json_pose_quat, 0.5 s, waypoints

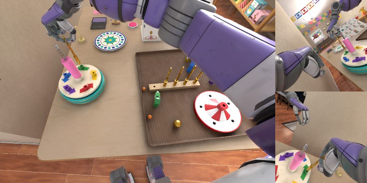R 624 122 932, 3 8 -100, 40 91 9, 0, tips 17 35 106, 19 53 108, 6 44 64, -10 42 57. L 518 363 909, 43 -24 -87, -76 42 -50, 10, tips 15 -34 125, 21 -60 126, 4 -59 125, -12 -60 122. Base. Head -18 59. Camera 174 -20 1205, 48 -16 -86, -31 -95 0
{"right": {"position": [0.624, 0.122, 0.932], "rotation": [0.007, 0.205, 0.978, 0.045], "gripper": 0.000, "thumb": [0.017, 0.035, 0.106], "index": [0.019, 0.053, 0.108], "middle": [0.006, 0.044, 0.064], "ring": [-0.010, 0.042, 0.057]}, "left": {"position": [0.518, 0.363, 0.909], "rotation": [0.130, -0.488, 0.834, -0.222], "gripper": 0.010, "thumb": [0.015, -0.034, 0.125], "index": [0.021, -0.060, 0.126], "middle": [0.004, -0.059, 0.125], "ring": [-0.012, -0.060, 0.122]}, "base": [0.000, 0.000, 0.000], "head": [-0.318, 1.036]}

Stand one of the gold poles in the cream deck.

{"right": {"position": [0.626, 0.122, 0.922], "rotation": [0.011, 0.206, 0.977, 0.047], "thumb": [0.019, 0.038, 0.104], "index": [0.020, 0.049, 0.105], "ring": [-0.010, 0.041, 0.057]}, "left": {"position": [0.519, 0.362, 0.909], "thumb": [0.015, -0.034, 0.124], "middle": [0.004, -0.060, 0.125], "ring": [-0.012, -0.061, 0.122]}}
